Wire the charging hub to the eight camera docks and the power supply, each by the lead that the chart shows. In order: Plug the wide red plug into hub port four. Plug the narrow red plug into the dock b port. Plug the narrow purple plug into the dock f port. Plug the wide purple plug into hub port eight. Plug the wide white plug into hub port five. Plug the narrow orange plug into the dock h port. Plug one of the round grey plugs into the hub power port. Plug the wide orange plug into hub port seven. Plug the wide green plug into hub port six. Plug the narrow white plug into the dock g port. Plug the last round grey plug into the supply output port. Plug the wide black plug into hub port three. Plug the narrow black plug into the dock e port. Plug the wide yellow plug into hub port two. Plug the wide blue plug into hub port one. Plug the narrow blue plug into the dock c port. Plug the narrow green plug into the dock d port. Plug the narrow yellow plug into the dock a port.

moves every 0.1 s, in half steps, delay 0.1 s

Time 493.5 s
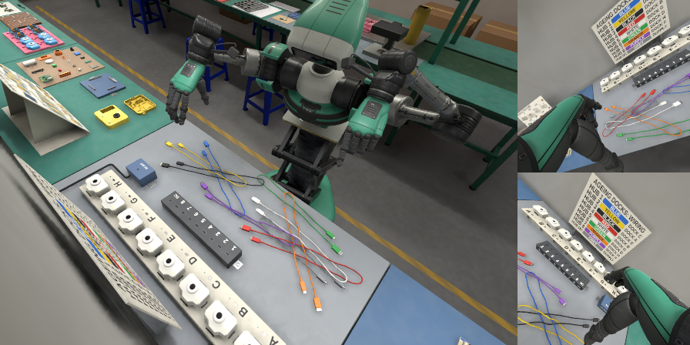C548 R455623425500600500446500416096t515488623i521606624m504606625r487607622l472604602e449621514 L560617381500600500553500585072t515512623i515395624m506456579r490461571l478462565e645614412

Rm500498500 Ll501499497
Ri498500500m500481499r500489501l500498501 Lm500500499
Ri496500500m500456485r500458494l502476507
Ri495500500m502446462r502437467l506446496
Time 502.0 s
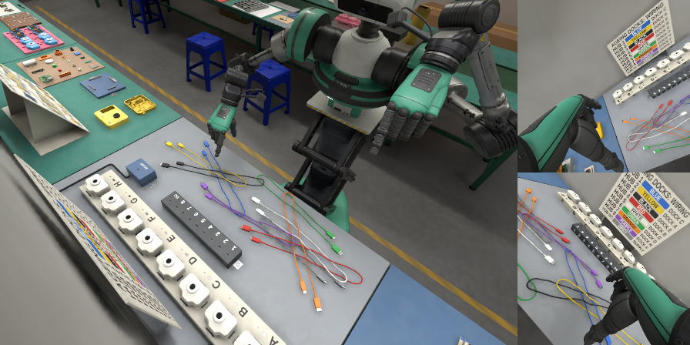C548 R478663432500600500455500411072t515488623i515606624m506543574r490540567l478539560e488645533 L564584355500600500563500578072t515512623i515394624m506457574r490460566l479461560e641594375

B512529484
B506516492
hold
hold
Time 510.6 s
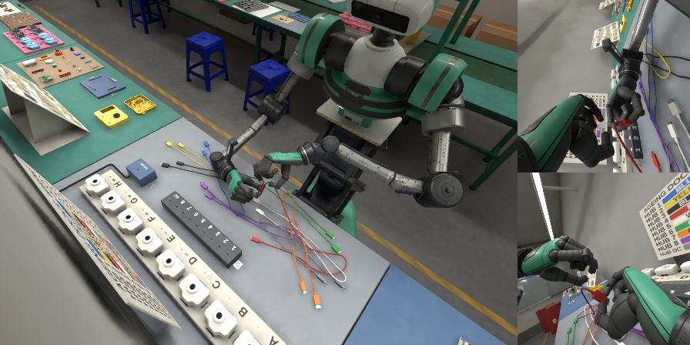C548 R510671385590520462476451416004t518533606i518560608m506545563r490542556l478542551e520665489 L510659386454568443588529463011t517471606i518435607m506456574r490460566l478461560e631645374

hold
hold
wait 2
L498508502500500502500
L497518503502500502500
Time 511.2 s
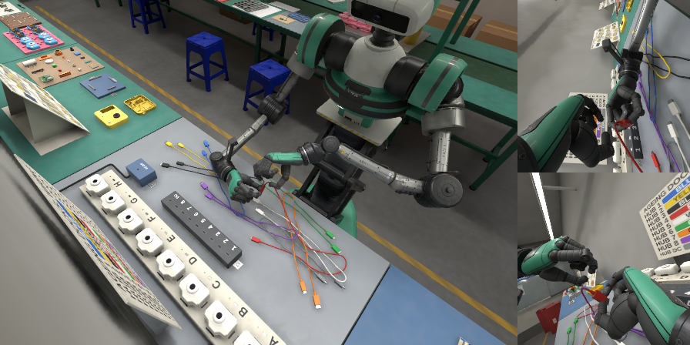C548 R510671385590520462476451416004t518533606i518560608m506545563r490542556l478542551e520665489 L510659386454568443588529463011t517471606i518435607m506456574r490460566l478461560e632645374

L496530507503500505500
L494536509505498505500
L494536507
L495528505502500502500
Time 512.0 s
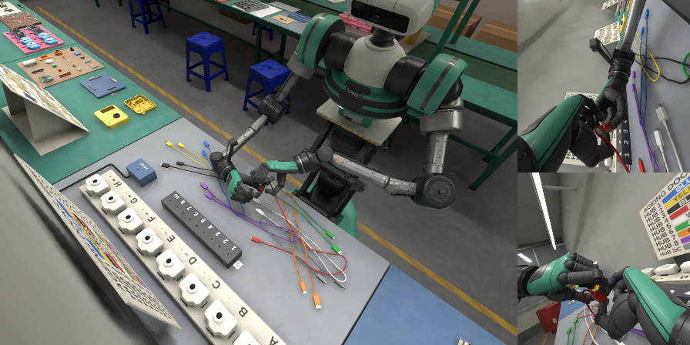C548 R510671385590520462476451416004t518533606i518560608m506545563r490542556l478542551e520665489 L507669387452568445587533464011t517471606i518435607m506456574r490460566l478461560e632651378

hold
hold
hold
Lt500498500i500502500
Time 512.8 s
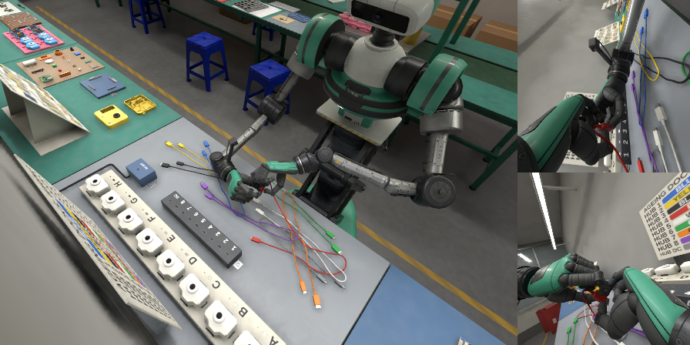C548 R510671385590520462476451416004t518533606i518560608m506545563r490542556l478542551e520665489 L508669387452568445587533464004t517467607i518440608m506456574r490460566l478461560e632651378

Lt500498500i500505500
Lt500503500i500505500
Li501505500
Li500503500
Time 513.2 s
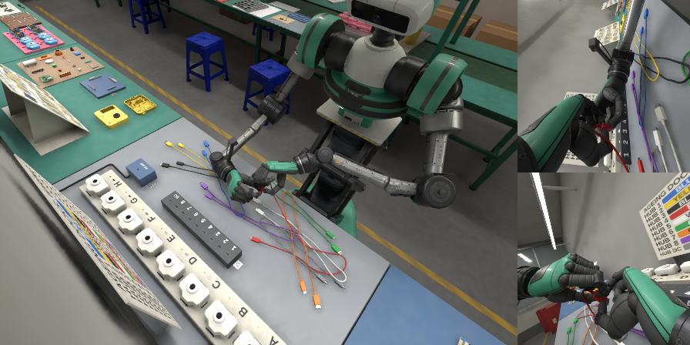C548 R510671385590520462476451416004t518533606i518560608m506545563r490542556l478542551e520665489 L508669387452568445587533464003t517469607i519445608m506456574r490460566l478461560e632651378

Lt501491497i501506496m500500499r500500499l501500499
L500500500t502482491i503513490m500500497r500500497l501500497
Lt503477486i504518485m500500497
Li504519485m500500497r500500497l501500497
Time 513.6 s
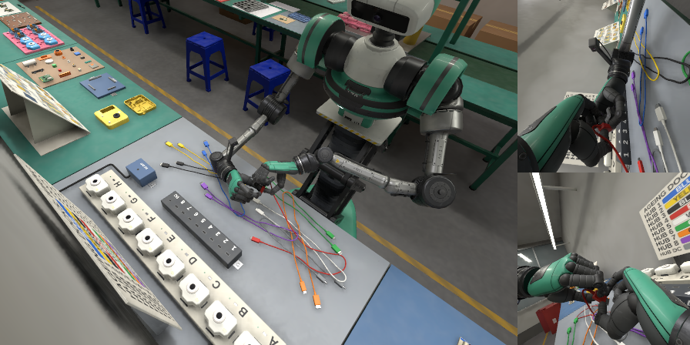C548 R510671385590520462476451416004t518533606i518560608m506545563r490542556l478542551e520665489 L507669387452568445587533464000t517466606i519446608m506456572r490460564l479461558e632651378

Lt503478486i504520485m500500497r500500497
Li504521484m500500497r500500497l501500498
Lt503478486m500500497r500500497l500500498
hold
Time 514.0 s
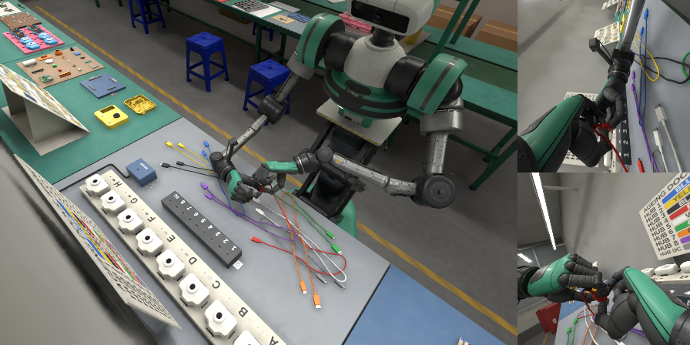C548 R510671385590520462476451416004t518533606i518560608m506545563r490542556l478542551e520665489 L507669387452568445587533464000t517465607i519446609m506456568r490460560l479461554e632651378

Lt503477485m500500497r500499497l500499498
Rt500511495i502489494
Rt500501500i500499500
Rt500499500i500501500 Lm500500497r499499499l500499499
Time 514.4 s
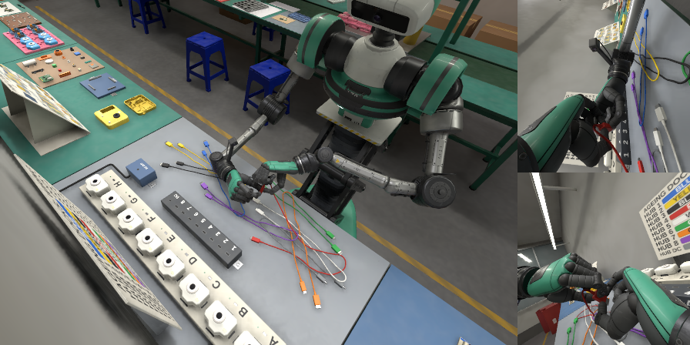C548 R510671385590520462476451416004t518533607i518560608m506545563r490542556l478542551e520665489 L508669387452568445587533464000t517465607i519446609m506456566r491460558l479460552e632651378

Rt501498500i500502500
Rt501498500i500502500
Rt500497500i499503500 Li505522483m500499499r500498499l500499499
Rt499494500i499506499m500499504r500499502l500499502
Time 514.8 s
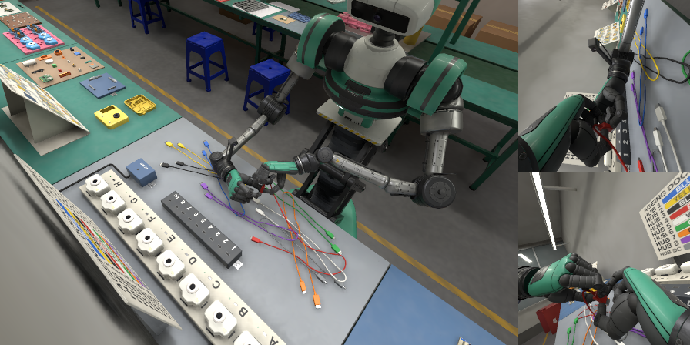C548 R510671385590520462476451416009t518530607i518563608m506545563r490542556l478542551e520665489 L507669387452568445587533464000t517465607i519446609m506455563r490458557l478459551e632651378

Rt499496500m500498507r500499504l500499503
Rm500498507l501497504
Rm500500506r500499506l501499505
hold
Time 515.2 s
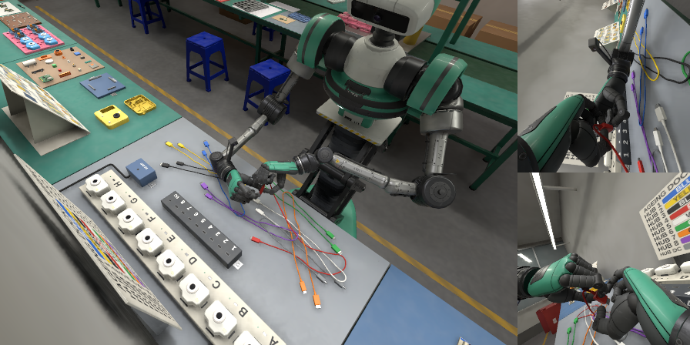C548 R510671385590520462476451416014t517526607i517568607m506543570r490541560l479539555e520665489 L507669387452568445587533464000t517465607i519446609m506455563r490457556l478458551e632651378

Rm500501503r500500504l500500503
Rr500500502
Rm500500501l500500502
R494500501
R485498503
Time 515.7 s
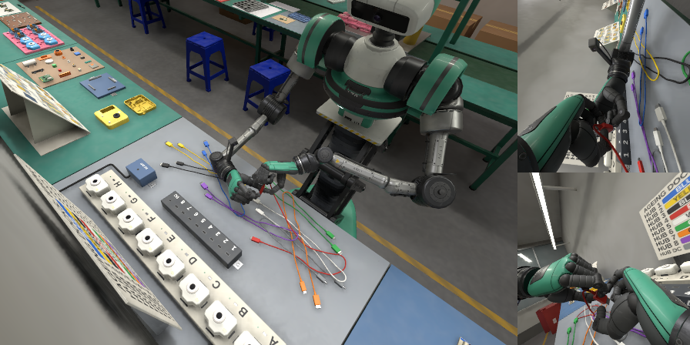C548 R510671385590520462476451416015t517526607i517568607m506544574r490540566l479539559e520665489 L507669387452568445587533464000t517465607i519446609m506455563r490457556l478458551e632651378

R474486505 L500488500
R468462507 L500466500
R464436507 L500436502
R463418509 L500408502
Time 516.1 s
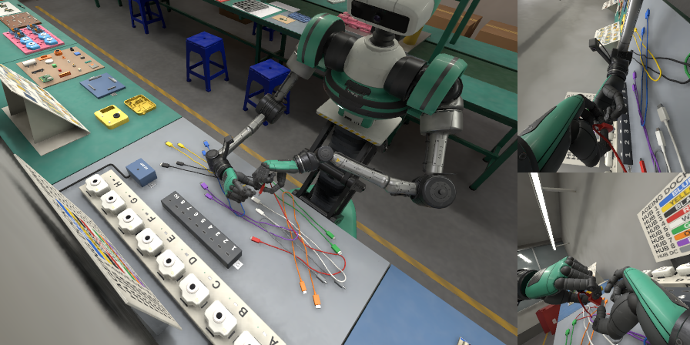C548 R505668386590520462476451416015t517526607i517568607m506544574r490540566l479539560e518663488 L507666387452568445587533464000t517465607i519446609m506455563r490457556l478458551e632650378

R468416507 L502402502
R474432507 L502418502e480464477
R483456504 L500446502
L500474500
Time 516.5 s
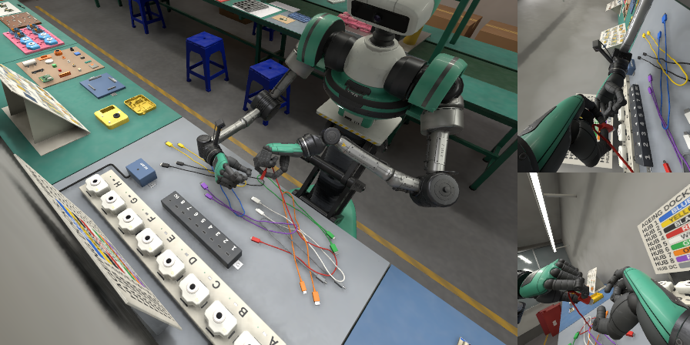C548 R498652387590520462476451416015t517526607i517568607m506544574r490540566l479539560e512660489 L508648388452568445587533464000t517465607i519446609m506455563r490457556l478458551e628642373

R498494500
hold
hold
hold
L500500500 B503500498
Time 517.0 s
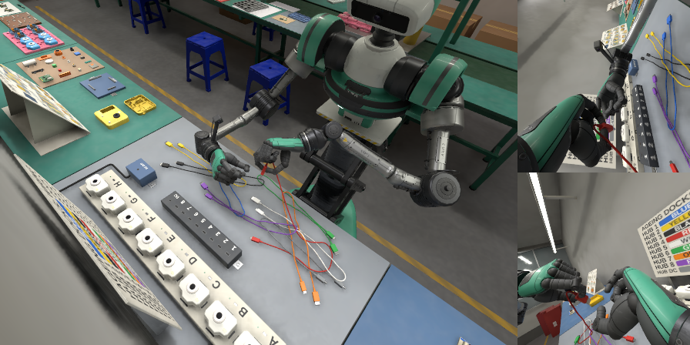C548 R498650387590520462476451416015t517526607i517568607m506544574r490540566l479539560e512659489 L508646387452568445587533464000t517465607i519446609m506455563r490457556l478458551e627642372

B510500495
B518501491
B525501487
B531501483
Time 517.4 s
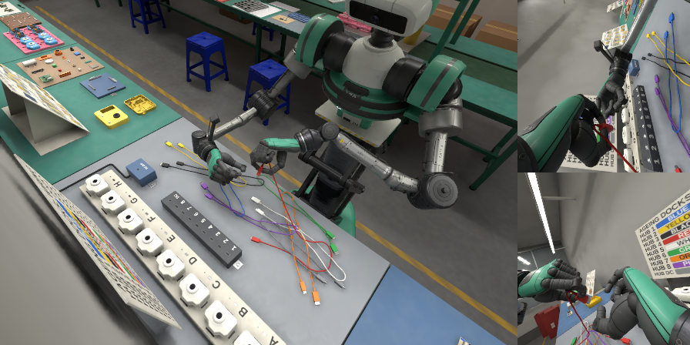C548 R494650386590520460474451417015t517526607i517568607m506544574r490540566l479539560e510660488 L503646386451568445587533463000t517465607i519446609m506455563r490457556l478458551e624642370

B536500481
B538501480
B540501479
B540501479
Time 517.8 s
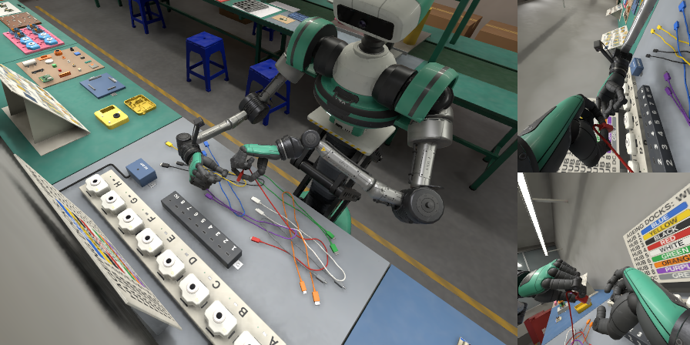C548 R479650381587520456470451418015t517526607i517568607m506544574r490540566l479539560e501660482 L489646380448568448585533458000t517465607i519446609m506455563r490457556l478458551e609642358

B538500480
B534500482
B529501485
B523501488
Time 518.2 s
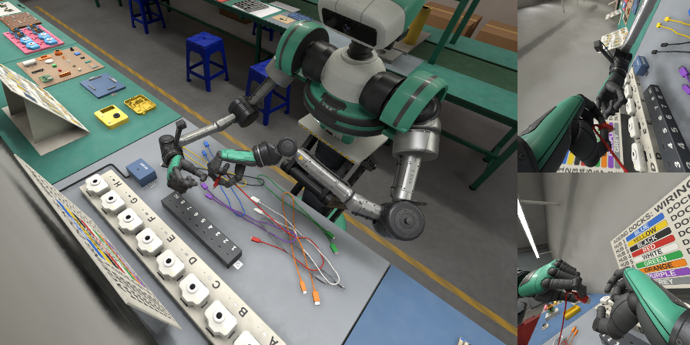C548 R464650376585520451465451420015t517526607i517568607m506544574r490540566l479539560e492660476 L474646375445568451582533454000t517465607i519446609m506455563r490457556l478458551e593642347

B515501492
hold
hold
hold
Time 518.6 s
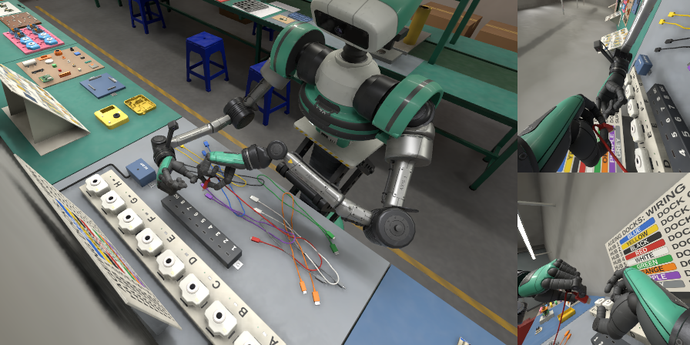C548 R459651374584520450464451421015t517526607i517568607m506544574r490540566l479539560e488659474 L468647373445568452581533452000t517465607i519446609m506455563r490457556l478458551e585642342

hold
hold
hold
hold
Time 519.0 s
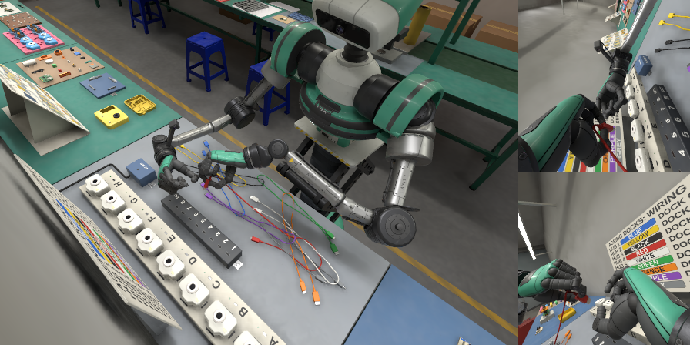C548 R459650375584520450464451421015t517526607i517568607m506544574r490540566l479539560e488660474 L469646374444568452581533452000t517465607i519446609m506455563r490457556l478458551e585642342

hold
R496498511505502505500t500502499i500498500 L500502498504494501500
R487498522510504510500l500500499 L499508494508486500500
R474500544518506520500t501506498i501495498m500500498r500500498l500500498 L497516487513472497500
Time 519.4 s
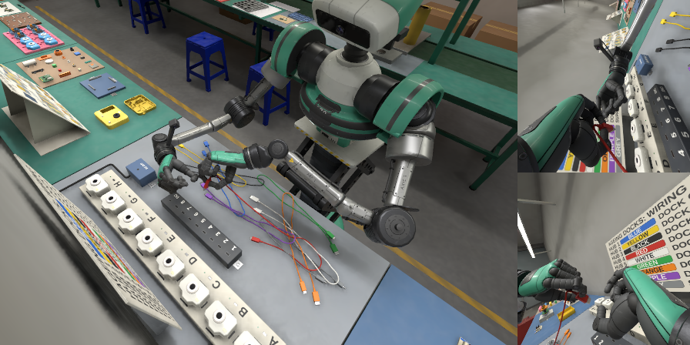C548 R459650376583523449464452420013t517527606i517567607m506544574r490540566l479539560e487659474 L469647373445569452582534455000t517465607i519446609m506455563r490457556l478458551e585642342

R467500558526508530500t500501500i500499500m500499500r500500501l501500500 L496522483519462496500
R465502568531510537500t500503499i500496499m500500499r500500499l501500499 L494528480524452495500
R470504565534510540500t500498501i500501501m500500501r500500501l500500501 L494530478526448495500
R478512557536510540500 L494532478528446496500
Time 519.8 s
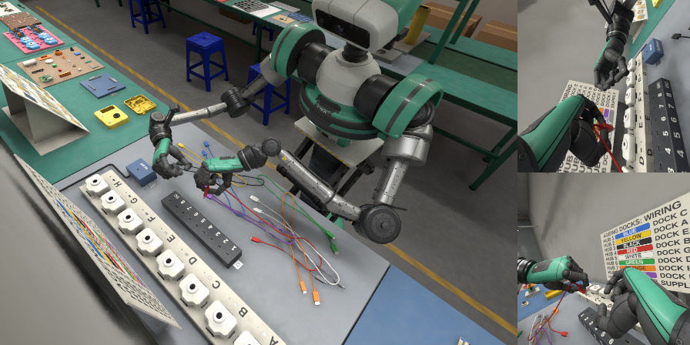C548 R451652389570552452469462413008t517531605i518564607m506543573r490540565l479539559e482655490 L468652369464578449593535488000t517465607i519446609m506455563r490457556l478458551e579649350

R484514548536512542500 L495532476528444496500
R490518539534512540500 L495534474528444496500
R492518535535510538500 L495532476526446495500
R492520535535510538500 L494530478526448495500
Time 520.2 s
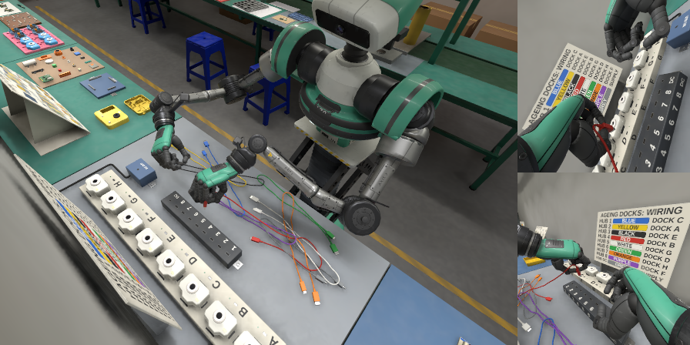C548 R448656397551577461471474408011t518529606i518565607m506543574r490540566l478539560e479651500 L468659365482587455591532525000t517465607i519446609m506455563r490457556l478458551e573652357

R494520538534510540500 L494530480526450495500
R494520540536512542500 L494534478526450495500e462496533
R494520538536512542500 L494538478524452495500
R494518536534510540500 L496548481521456496500
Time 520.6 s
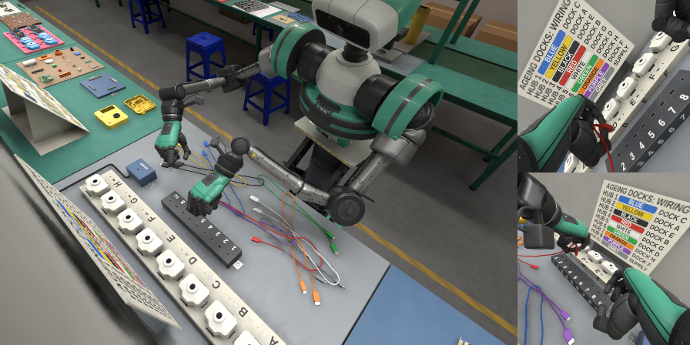C548 R446661406524595480468488406011t518529606i518565607m506543574r490540566l478539560e477644509 L467665361499595468577521560000t516465607i519446609m506455563r490457556l478458551e565653365

R495518532531508535500 L497558487517462497500
R495512523523506525500 L498560491513472499500
R497508514515506517500 L499554496509482498500
R498502508 L501538496
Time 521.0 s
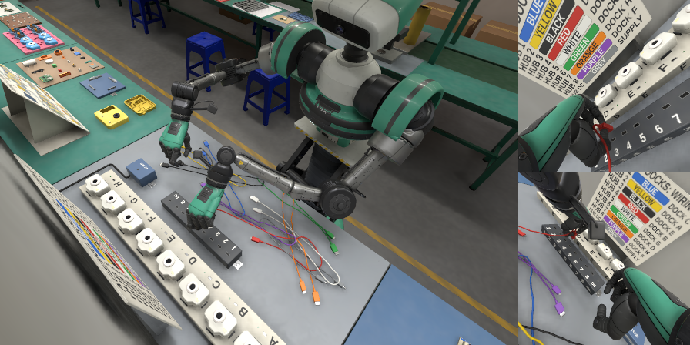C548 R444664412503600498465499406011t518529606i518565607m506543574r490540566l478539560e475640513 L467677359507598480561512578000t516465607i519446609m506455563r490457556l478458551e561653371

R502500502503500503500 L500522498
hold
hold
hold
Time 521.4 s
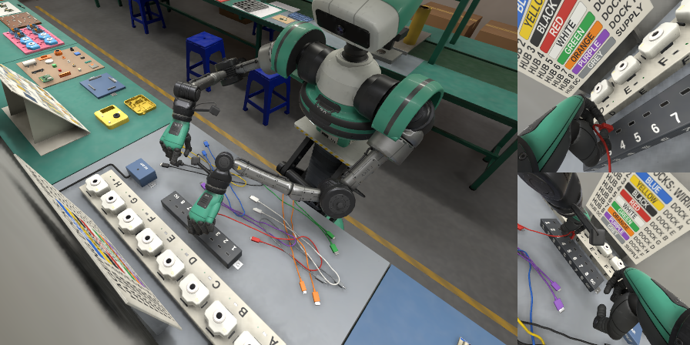C548 R444665412500600500464500407011t518529606i518565607m506543574r490540566l478539560e475639513 L467681358508598481560511580000t516465607i519446609m506455563r490457556l478458551e561654372

L499504504500498500500
L497506505498498500500
L496508507498498502500
L497508505498498502500
L499512504498496500500
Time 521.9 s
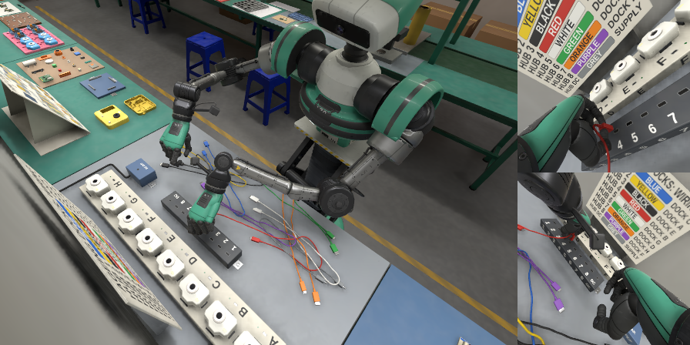C548 R444665412500600500464500407011t518529606i518565607m506543574r490540566l478539560e475639513 L466682359508598480559512580000t516465607i519446609m506455563r490457556l478458551e560654373

L500512502498494500500
L500512502500492500500e494494501
L500510502500492500500e495492493
L500510500500508500500e507494477
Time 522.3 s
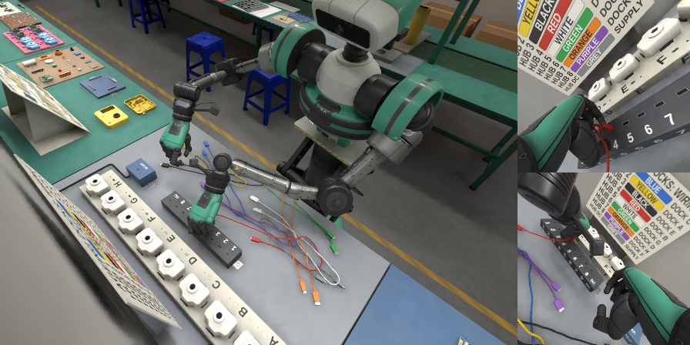C548 R444665412500600500464500407011t518529606i518565607m506543574r490540566l478539560e475639513 L466684360508598480556513582000t516465607i519446609m506455563r490457556l478458551e560654374

L500512500500522500500e520502472
L500512500502514498500
L500512500502498498500
hold
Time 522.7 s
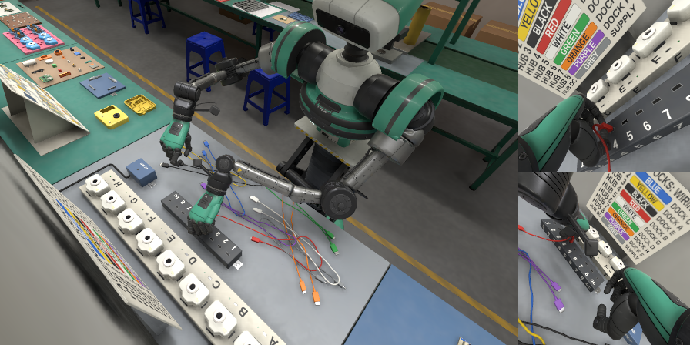C548 R444665412500600500464500407011t518529606i518565607m506543574r490540566l478539560e475639513 L466685360507598479561512578000t516465606i519445609m506454563r490457556l478458551e561653370

hold
L500516500502500502500
L500522500502502502500
R498500500 L502526498502502502500
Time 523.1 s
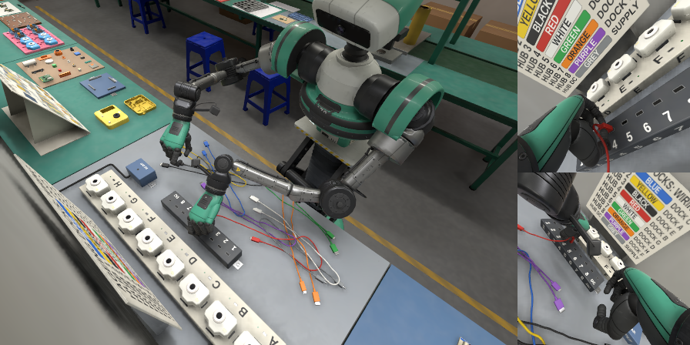C548 R444665413500600500464500407011t518529606i518565607m506543574r490540566l478539560e475639513 L466685360506598480559513580000t515464606i519445609m506454563r490457556l478458551e561654370

L502530498
L500528498
L500526500
hold
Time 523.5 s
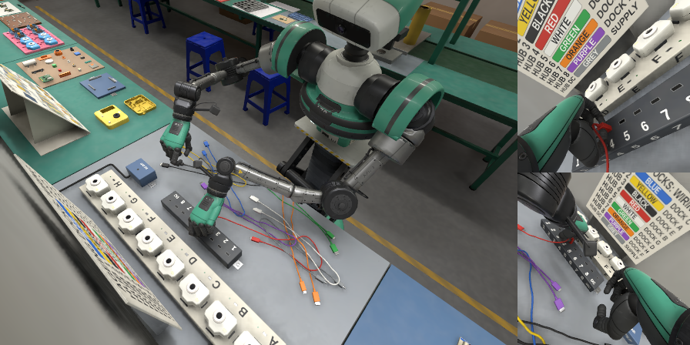C548 R444664413500600500464500407011t518529606i518565607m506543574r490540566l478539560e475639513 L466686360504598480560514579000t515464606i519445609m506454563r490457556l478458551e562654370

hold
hold
L500520498t506480489i505520485m500501501l500500501
L500514498500500498500t504490496i502509492m500502503r500501502
L500508500500500500500t503502500i500495497m500502508r500502507l501501504
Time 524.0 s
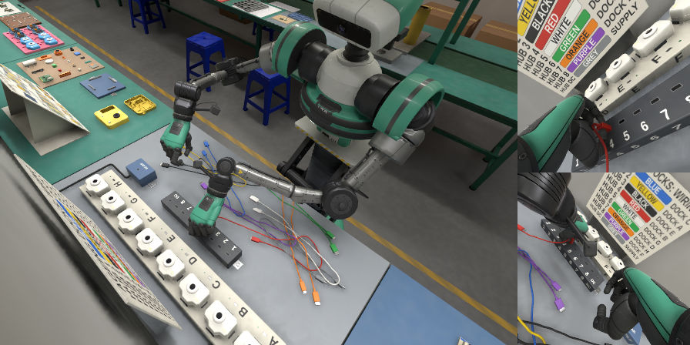C548 R444665413500600500464500407011t518529606i518565607m506543574r490540566l478539560e475639513 L466687360504598480560514579000t515464605i519445609m506456564r490458557l478458552e562655370

L500502500t503507503i499490499m500501509r500502505l501502505
L500496500t503509503i499489500m500500508
L500492500t501507501i499493501m500499507r500500502
L502484500i500498500r500500502l500500502
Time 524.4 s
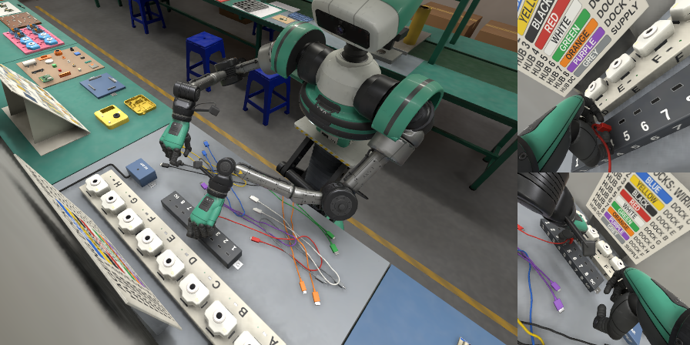C548 R443665412500600500464500407011t518529606i518565607m506543574r490540566l478539560e475639513 L466687360504598480560514579011t518471607i518435607m506457573r490460562l479460556e563655370

L507470497t501502499i500501500m500500501r500500502
L514450491m500500499r500500502l500500502
L522432484m500500498r500500502
L534424477502504500500t500499500r500500502
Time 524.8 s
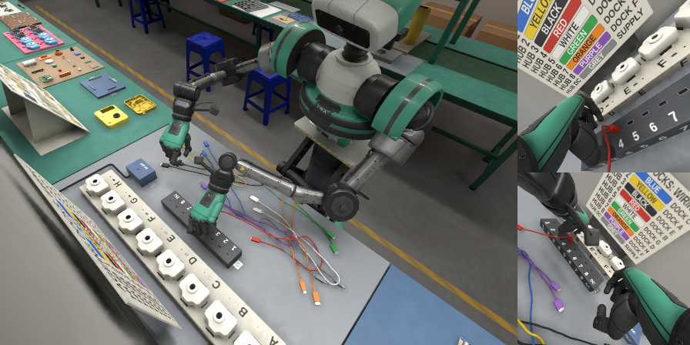C548 R443665413500600500464500407011t518529606i518565607m506543574r490540566l478539560e475639513 L468679359504598480560514579013t518474606i518435608m507456575r490460565l478460558e563654369

L547424469504508501500t499498500l500501501
L568436457506514499500t499498500e557500445
L587450449510520500500e578504439
L600468442513526499500l501500500
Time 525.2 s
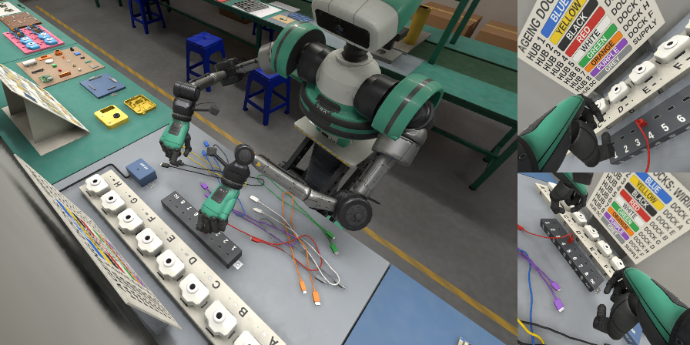C548 R443665413500600500464500407011t518529606i518565607m506543574r490540566l478539560e475639513 L481665351501599484567511574011t518472606i518435608m507456574r490460566l478461560e573654358

L607480437513528499500t500499500
L610490435513530499500
L609494437515530499500
L605498441513528499500
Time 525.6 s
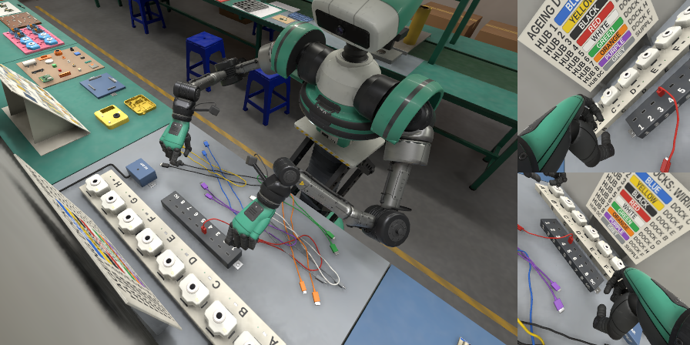C548 R444665412500600500464500407011t518529606i518565607m506543574r490540566l478539560e475639513 L499662340500600491578506562011t518471606i518435608m507456574r490460566l479461560e591655351

L595498447513526499500
L572498460509520498500e584478487
L547498473506512499500
L521500486504506499500
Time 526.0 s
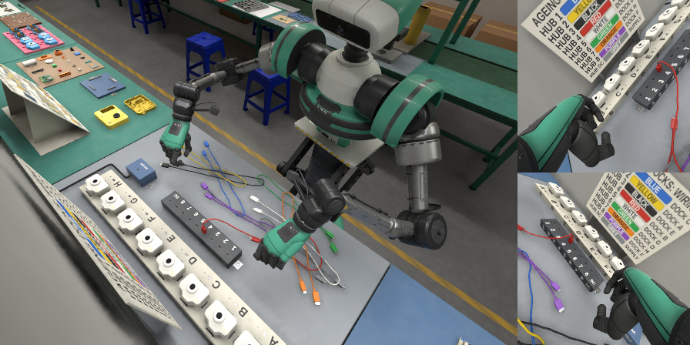C548 R444665412500600500464500407011t518529606i518565607m506543574r490540566l478539560e475639513 L516662331499600499587501549011t518471606i518435608m507456574r490460566l479461560e613652347

hold
hold
hold
hold
R512500490 L504498501498506502500t500502500i500498500
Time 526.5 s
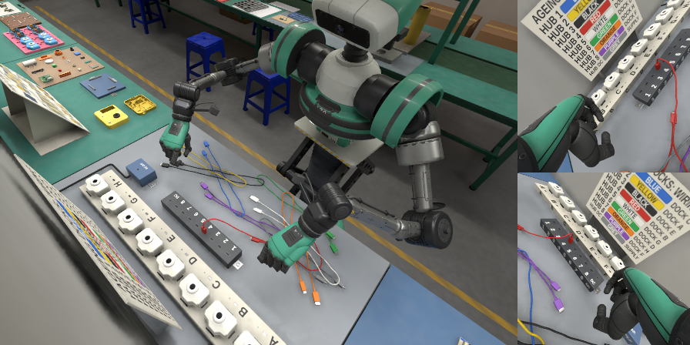C548 R443665412500600500464500407011t518529606i518565607m506543574r490540566l478539560e475639513 L518662329500600500588500547011t518471606i518435608m507456574r490460566l479461560e616651347

R525504479 L506498499493516505500
R548508459 L513498497488530508500
R565510442 L518498494485542511500
R581512427 L520496492483552513500
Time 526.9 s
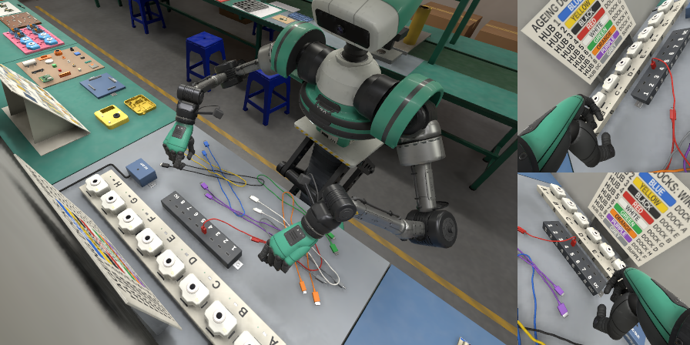C548 R448666409500600500464500407011t518529606i518565607m506543574r490540566l478539560e475641510 L519662329497600496592504538013t518473606i518433608m507456574r490460566l479461560e620650347

R587512420 L522496492481556514500
R591514419 L522496494479558514500
R590514421 L522496494480560516500
R588514425 L522496492480560516500
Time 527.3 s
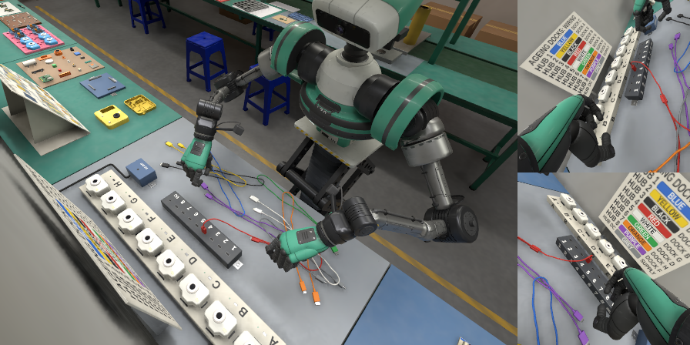C548 R465668393500600500464500407011t518529606i518565607m506543574r490540566l478539560e476648496 L523661327484598486599516500013t518473606i518433608m507456574r490460566l479461560e631646348

R583514426 L522496492481558514500
R584514424 L522496492479558514500
R586516422 L522494494481560514500
R584524424 L522494494481558514500
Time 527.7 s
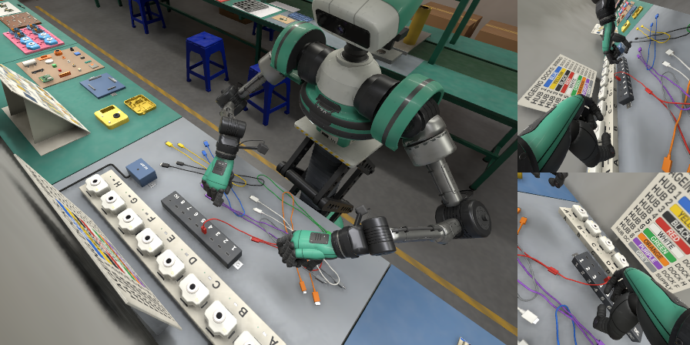C548 R482671378500600500464500407011t518529606i518565607m506543574r490540566l478539560e480653480 L527660326468593482588523459013t518473606i518433608m507456574r490460566l479461560e637643350

R578538431 L522496494481556514500
R567554443 L522498494481556514500
R555562454 L522496494481558514500
R537554469e523510480 L524494495479558514500
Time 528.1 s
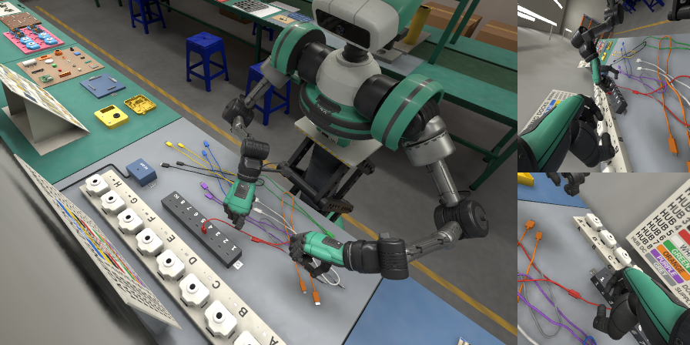C548 R499680363500600500464500407011t518529606i518565607m506543574r490540566l478539560e489658464 L531659324450585487559523423013t518473606i518433608m507456574r490460566l479461560e635645349

R523538480 L524496495479558514500
R510518492 L524496495479558514500
L522496494481558514500
L522496494481556512500
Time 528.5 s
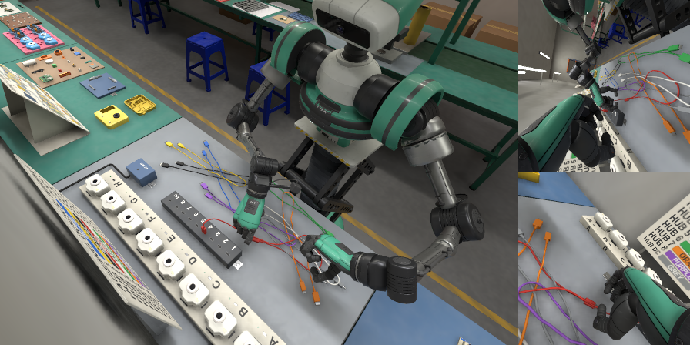C548 R503687359500600500464500407011t518529606i518565607m506543574r490540566l478539560e491658462 L535658324439579495527515405013t518473606i518433608m507456574r490460566l479461560e632644347

L520496494481550510500
L515498495486538507500
L509498498491526504500e491486486
L504500499
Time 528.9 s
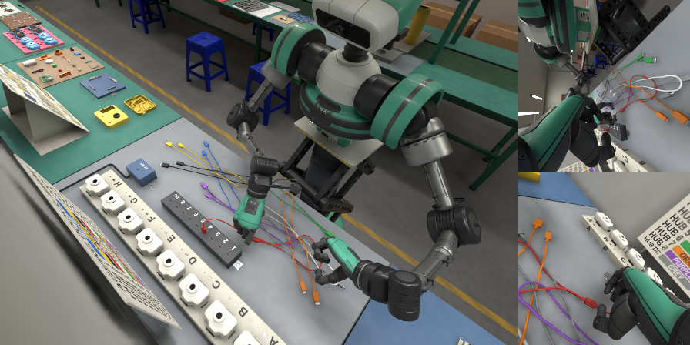C548 R503687359500600500464500407011t518529606i518565607m506543574r490540566l478539560e491659463 L538657323433574508492504400013t518473606i518433608m507456574r490460566l479461560e627642344

hold
L502500500500500500500
hold
hold
R500512500
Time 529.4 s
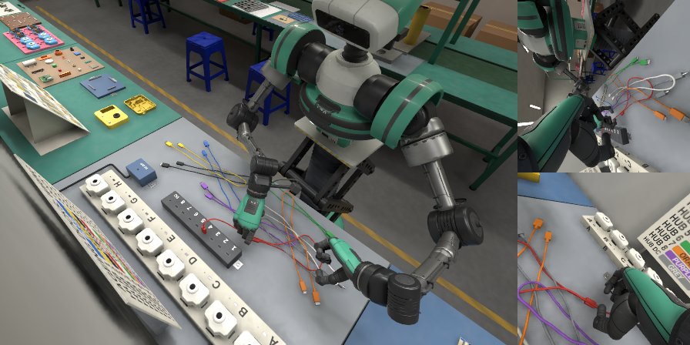C548 R503687359500600500464500407011t518529606i518565607m506543574r490540566l478539560e491659463 L539657323433573511487502401013t518473606i518433608m507456574r490460566l479461560e627641343

R498526500500496502500
R498540500
R498542502500494500500
R500536502
